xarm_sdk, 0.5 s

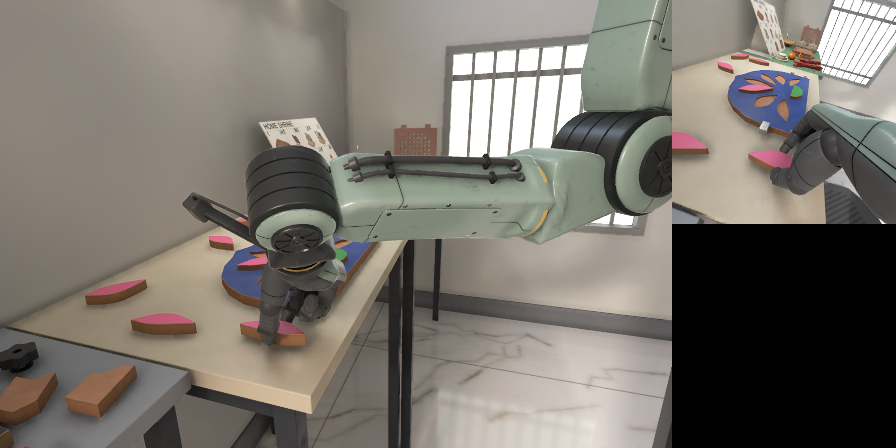R 213 392 26, 22 31 -93, 81 -59 0, 14, tips 20 33 148, 20 79 150, 8 53 86, -13 48 76. Base. Camera -261 410 302, 94 -20 -28, -22 -98 -4
arm.set_servo_cartesian([213.2, 392.4, 26.1, 180.0, -22.3, 53.7])
arm.set_gripper_position(100)
arm.move_thumb(19.5, 33.2, 148.5)
arm.move_index(20.4, 78.8, 150.1)
arm.move_middle(7.7, 52.7, 85.6)
arm.move_ring(-13.4, 48.2, 76.0)
base.move(0.0, 0.0, 0.0)

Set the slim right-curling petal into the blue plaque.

arm.set_servo_cartesian([213.1, 392.3, 54.3, 180.0, -22.3, 53.6])
arm.set_gripper_position(0)
arm.move_thumb(20.5, 43.1, 146.5)
arm.move_index(21.5, 68.9, 148.0)
arm.move_middle(7.7, 52.8, 79.1)
arm.move_ring(-13.4, 49.4, 70.0)
base.move(-0.1, 0.0, 0.0)
